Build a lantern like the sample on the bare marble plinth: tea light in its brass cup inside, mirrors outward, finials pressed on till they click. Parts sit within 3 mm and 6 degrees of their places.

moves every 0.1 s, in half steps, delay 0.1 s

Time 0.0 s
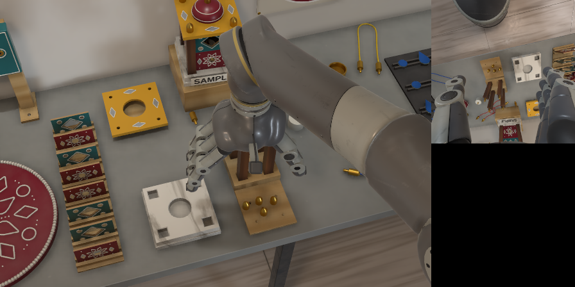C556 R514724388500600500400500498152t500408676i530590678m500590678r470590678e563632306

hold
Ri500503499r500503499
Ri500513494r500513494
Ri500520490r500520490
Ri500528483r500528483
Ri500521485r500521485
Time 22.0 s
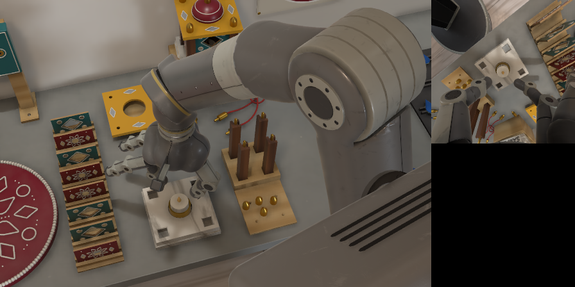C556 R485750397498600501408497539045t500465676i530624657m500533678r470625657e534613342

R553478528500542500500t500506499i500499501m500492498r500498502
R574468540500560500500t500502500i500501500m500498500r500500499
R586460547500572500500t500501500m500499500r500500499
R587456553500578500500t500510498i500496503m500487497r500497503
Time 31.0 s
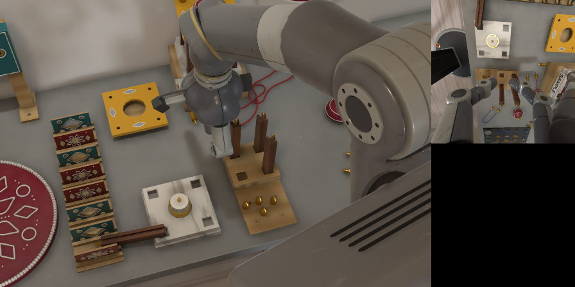C556 R506734419500600503472497596023t500476675i530624657m500522678r470625657e542611339

R547520578
R533512551502500501500
R518506529
R507502511
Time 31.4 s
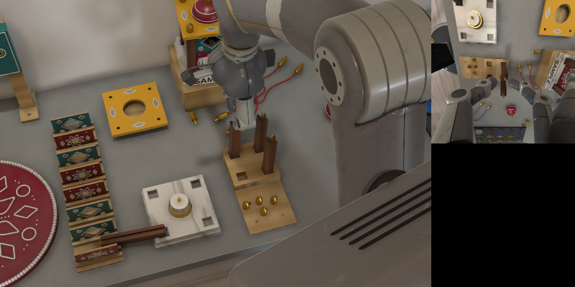C556 R512737429499600503472497596023t500476675i530625657m500522678r470625657e540614348

hold
hold
hold
hold
hold
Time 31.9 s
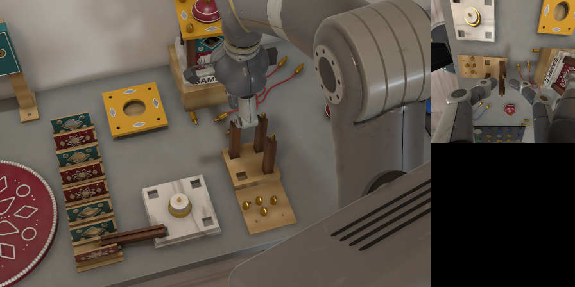C556 R512737429499600504472496596023t500476675i530625657m500522678r470625657e540614348

R498500499
hold
hold
R500518500
R499536502
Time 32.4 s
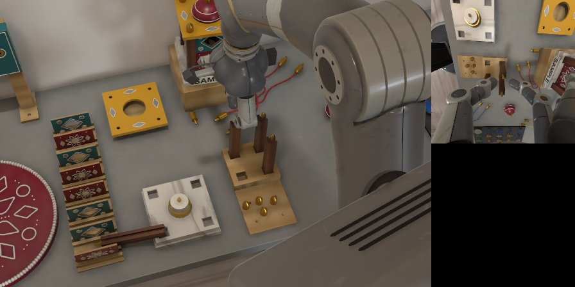C556 R512737429499600504472496596023t500476675i530625657m500522678r470625657e539614349

R499542502
R500536500
R501524498
R500516500t500503501m500496500
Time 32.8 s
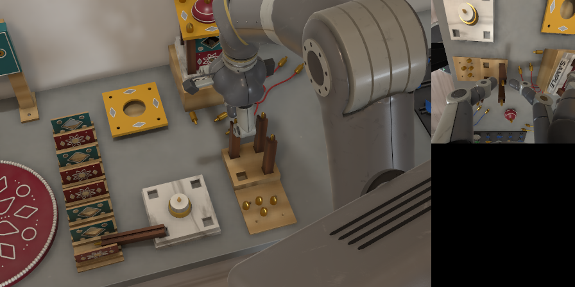C556 R512745429499600503472497596023t500476675i530625657m500522678r470625657e537616353

R500510500m500495500
R500506500t500504500
Rt500502500m500499500
Rt500506498i500498502m500491497r500498502
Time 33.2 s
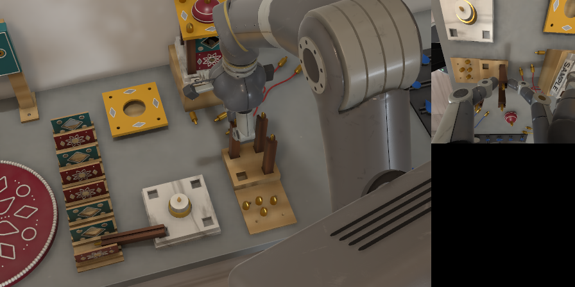C556 R512747429499600504472496596016t500479676i530624657m500518678r470625657e537616354

Rt500514495i500493506m500479491r500493506
Rt500521491i500493506m500469485r500493506
R500498500t500518492i500492506m500473487r500492506
R500486500i500492506m500474488r500492506
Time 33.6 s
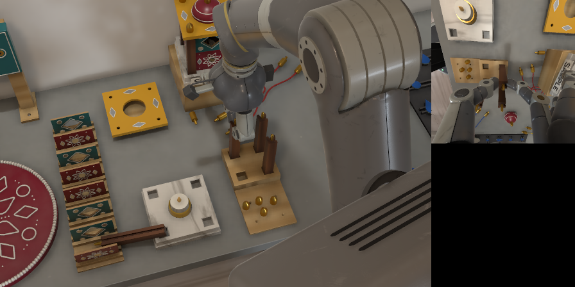C556 R512747429499600503472497596011t500481675i530616664m500516677r470616664e537616353

R500470500t500516493i500492506m500475488r500492506
R498456499t500516494i500492505m500476489r500492505
R494450494499506502500t500515494i500492505r500492505
R478456483499524502500i500492505r500492505
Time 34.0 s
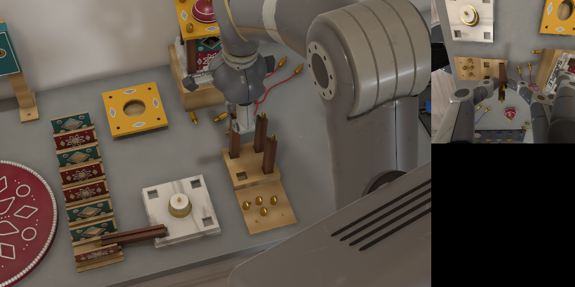C556 R511739428499600504474496596012t500481675i530607670m500516677r470608670e539614349

R457466471498544499500i500492505m500477490r500492505
R439482462499558497500i500493504r500492504
R431496460500566500500r500495502
R427506458500570500500
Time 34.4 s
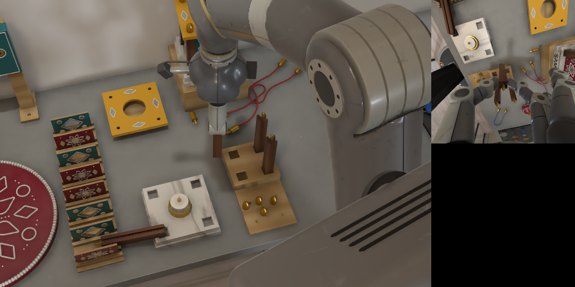C556 R499734421501600504516496599012t500481675i530599675m500516677r470598675e537613343

R424512456500570500500t500514494i500498501m500478490r500496501
R419518456499570502500
R424514456499572502500
R427510455500574500500
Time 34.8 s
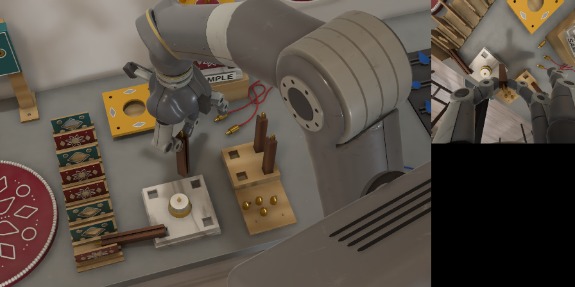C556 R482737411503600502565497576012t500481675i530598676m500516677r470594676e529614342

R437506461502570501500
R452502470501564503500
R473502482499552502500
R488502493500534500500
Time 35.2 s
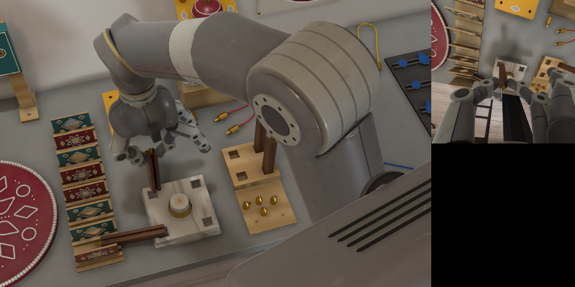C556 R471738404503600501593496536012t500481675i530598676m500516677r470594676e523616340

R495500497500518500500
hold
hold
hold
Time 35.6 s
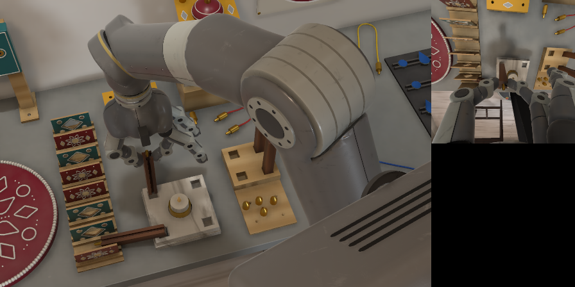C556 R470738403504600501596496528012t500481675i530598676m500516677r470594676e523616340

hold
R497508501501502498500
R496518500
R497520501
R500518500
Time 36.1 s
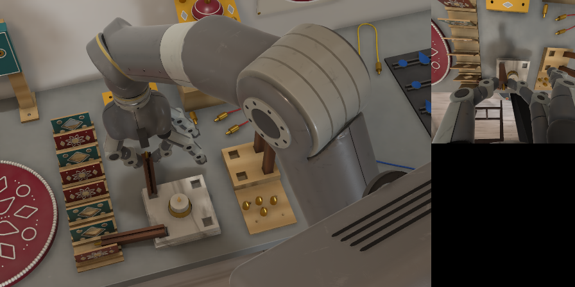C556 R470741403504600501596495528012t500481675i530598676m500516677r470594676e521617341

R500516500
R500516500
R501514498
R501510498
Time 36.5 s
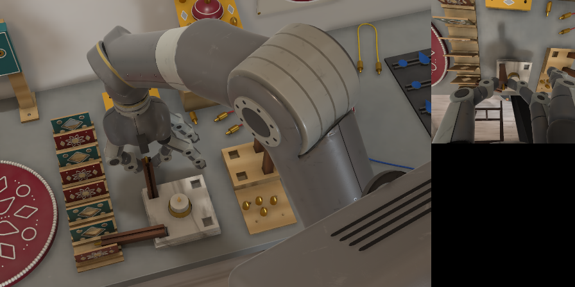C556 R470744403504600501596495528012t500481675i530598676m500516677r470594676e519618342

R500506500
hold
hold
hold
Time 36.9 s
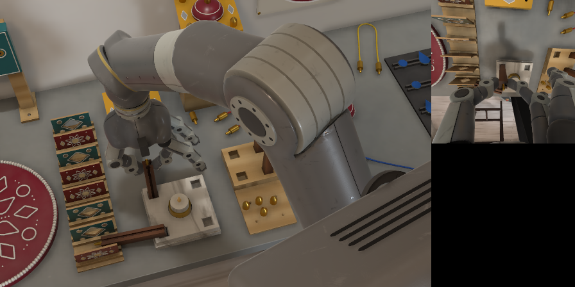C556 R470746403504600501596495528012t500481675i530598676m500516677r470594676e519618342

R500502500t500507498m500488496
R500504500t500501500m500499500
R500502500501502498500t500498500m500501500
Rt500497500m500502500
R500504500500500500500t500496500m500502500
Ri500502499m500502500r500502499
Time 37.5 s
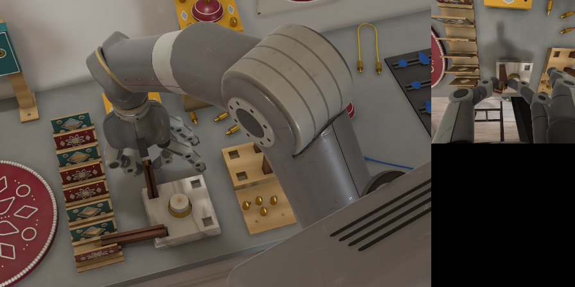C556 R470746404505600502596495527019t500477676i530598676m500519678r470594676e518618342

R503496499i500506497m500502500r500507497
R501482498i500515491m500502500r500515492
R502464501t500499500i500519487m500502500r500521488
R509438505i500518487r500519488
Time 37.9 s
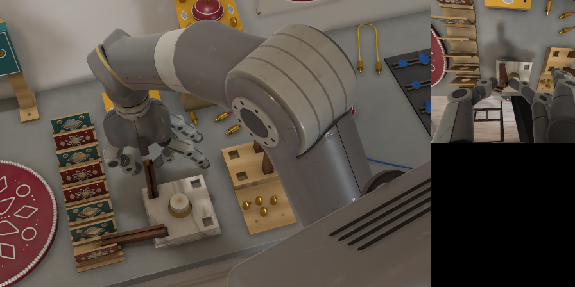C556 R470740404505600502596495527022t500476676i530614666m500522678r470612666e520617341

R519416511i500513490r500515490
R543416525r500509493
R568430539i500504497
R588456551497498501500r500502498
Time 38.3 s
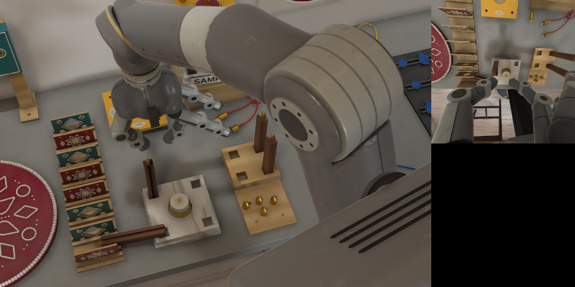C556 R479725409504600502596495527023t500476676i530624658m500522678r470624658e531613337

R600482558i500501499
R602512559
R601532556500500500500r500501499
R602542552
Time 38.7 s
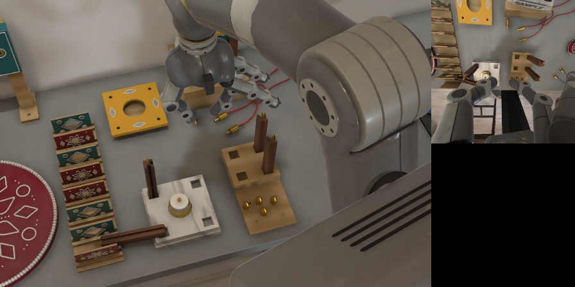C556 R501726421503600501596497528023t500476676i530624657m500522678r470624657e535612340

R600542546500500500500
R590536540
R573530533
R548522521
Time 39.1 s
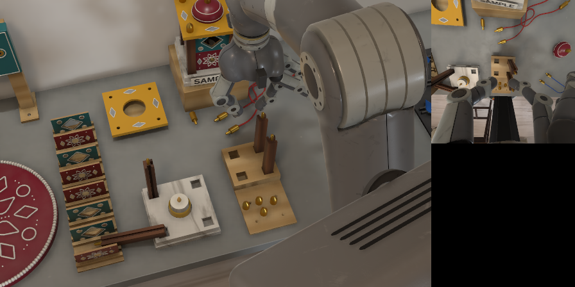C556 R521734431503600500596497528023t500476676i530624657m500522678r470624657e536614348

R526516511
R513508505
R503502502
hold
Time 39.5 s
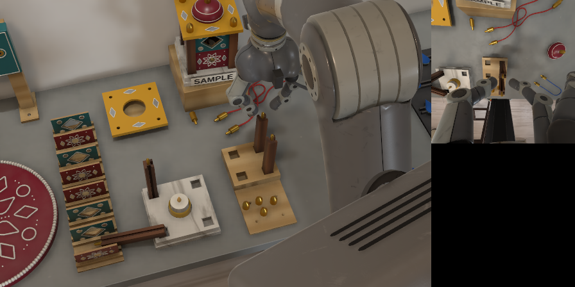C556 R525737432503600501596497528023t500476676i530624657m500522678r470624657e536615349

hold
R500518500
R499538502
R499542502
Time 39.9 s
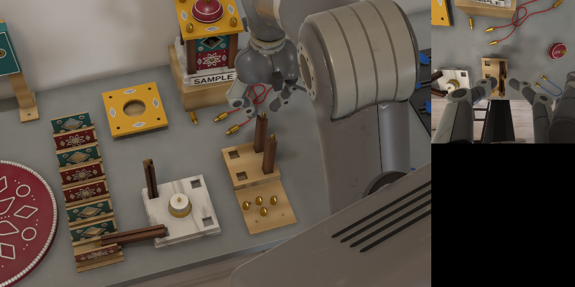C556 R525742433503600501596497528023t500476676i530624657m500522678r470624657e534616351

R500534500
R501524498
R500516500t500504500m500496500
R500510500t500505500m500495500
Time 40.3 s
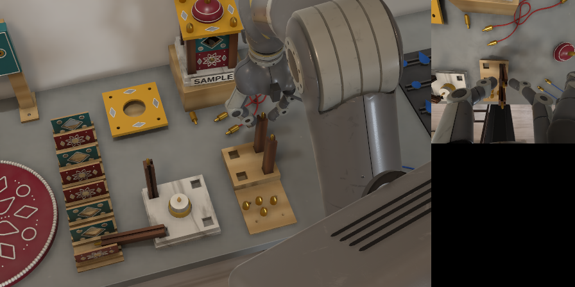C556 R525747433503600501596497528020t500477676i530624657m500520678r470624657e533618354

R500506500
Rt500501500m500499500
Rt500507497i500497503m500488495r500497503
Rt500515494i500493506m500476489r500493506
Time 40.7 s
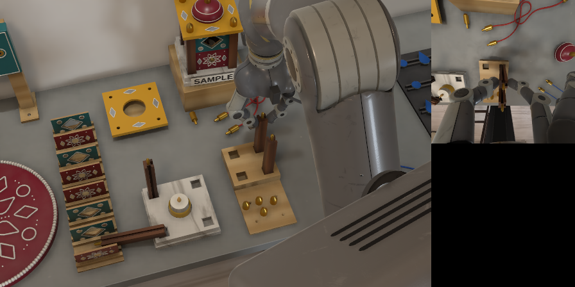C556 R525747433503600501596497528014t500480676i530624657m500518678r470624657e532618355

Rt500519492i500493506m500471486
R500498500t500519492i500492506r500492506
R500482500i500492506m500472487r500492506
R500464500i500492506r500492506
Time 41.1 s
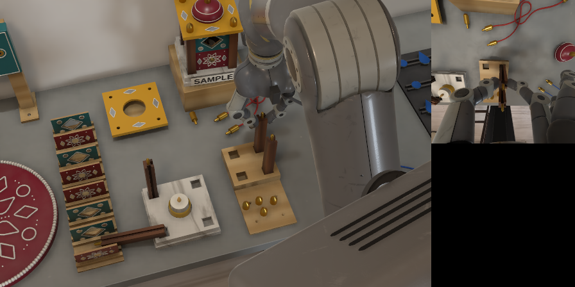C556 R525746433503600501596497528011t500481675i530615665m500516677r470615665e533617354

R499450497500494500500i500492505m500473487r500492505
R495442493500484500500t500517493i500492505m500474488r500492505
R487446483500456500500i500493504r500492505
R476456474498428499500i500493504m500475488r500492505
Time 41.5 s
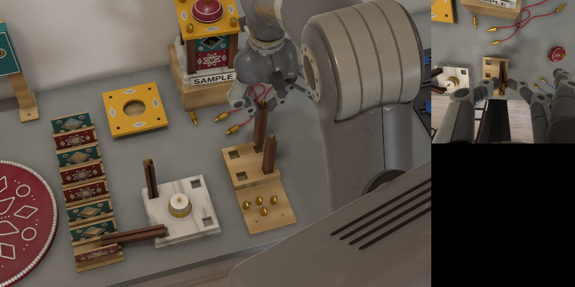C556 R523734431503600502590497544011t500481675i530605671m500516677r470605671e538614347

R470470471498412499500t500516493i500494503m500475489
R468480472498402499500i500495502r500497501
R465488473500398500500i500496502r500499500
R464494475500398500500i500496502r500499500
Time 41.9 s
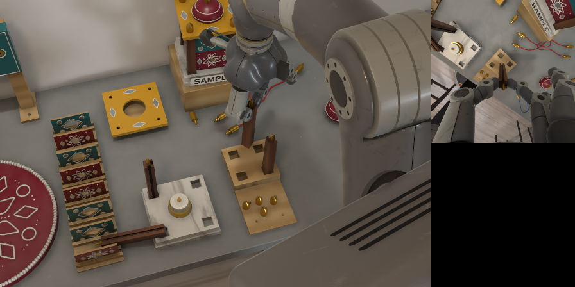C556 R515729424501600504527496596011t500481675i530598675m500516677r470599675e542611340

R461498475498398499500i500496502m500476489r500497501
R458500476498398499500
R459504474498398499500r500496501
R459506474499398502500
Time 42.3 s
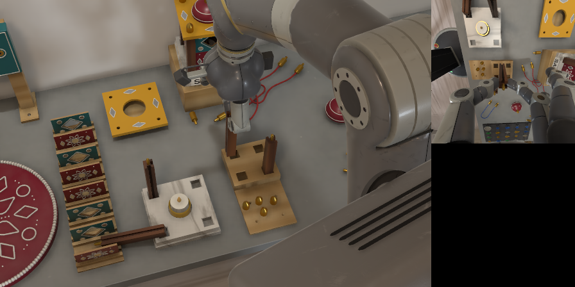C556 R506729418499600503450497586012t500481675i530595677m500516677r470595676e543611338

R457508475499398502500
R457510475500400500500
R457514475500400500500
R460518477498400499500
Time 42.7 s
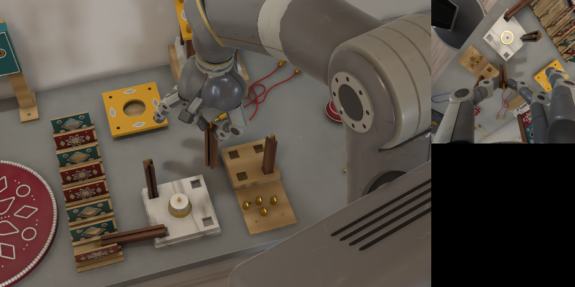C556 R497732413497600502406497534012t500481675i530595677m500516677r470594676e542611339

R468522484498410499500
R475526488499426502500
R486524492499448502500
R495518497500470500500
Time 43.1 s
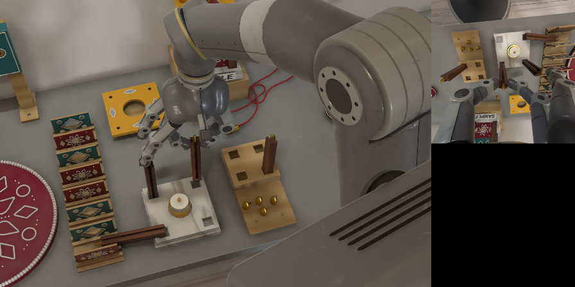C556 R492737410497600499403497478012t500481675i530595677m500516677r470594676e539612343

R498510499502486501500
hold
hold
hold
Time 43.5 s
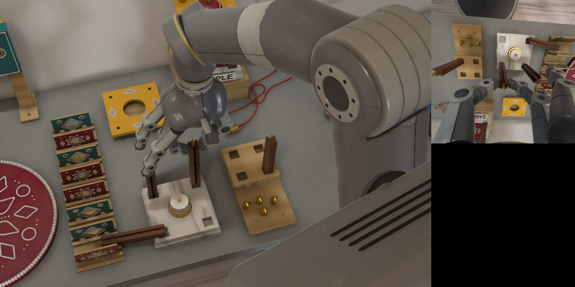C556 R491738410497600499404497472011t500481675i530595677m500516677r470594676e539612343

hold
hold
R502508501
R502516504499498502500
R502520504
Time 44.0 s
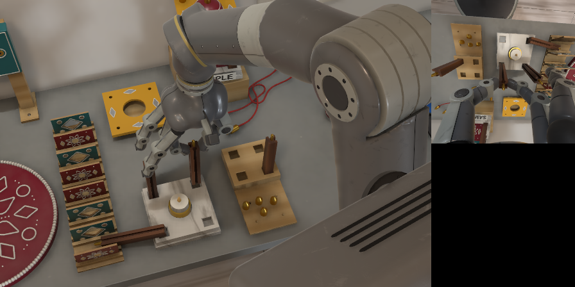C556 R492740410496600499404496471011t500481675i530595677m500516677r470594676e539613344

R502518501
R500516500e487504506
R500516500
R498514499
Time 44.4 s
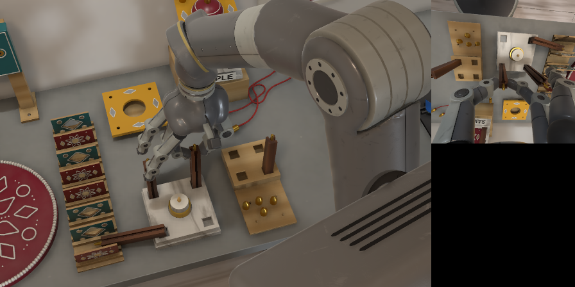C556 R492744410496600499404496471011t500481675i530595677m500516677r470594676e537614346

R500510500
hold
hold
R500500500
hold
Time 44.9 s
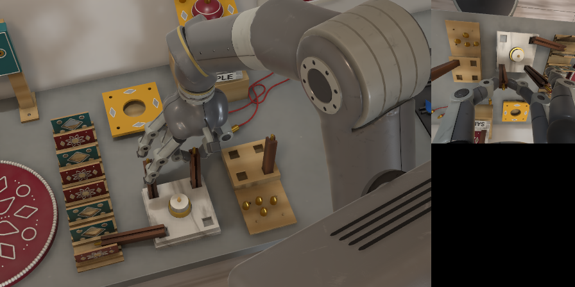C556 R492746410496600499404496471012t500481675i530595677m500517677r470594676e536614347

Rt500512495m500482492
R500502500t500504499m500494498
R500504500t500499500m500501500
Rt500498500m500502500
Rt500496500m500502500
hold
Ri500504498m500502500r500504498
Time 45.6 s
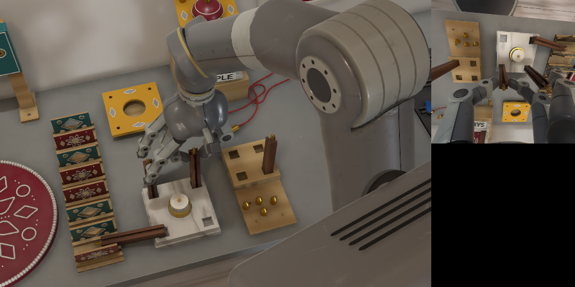C556 R492746410496600499404496471018t500478675i530595677m500519678r470594676e536614347

Ri500514493r500513494
R502498501t500499500i500519489m500502500r500520489
R502486501i500516490
R501470498t500499500i500514490r500515490
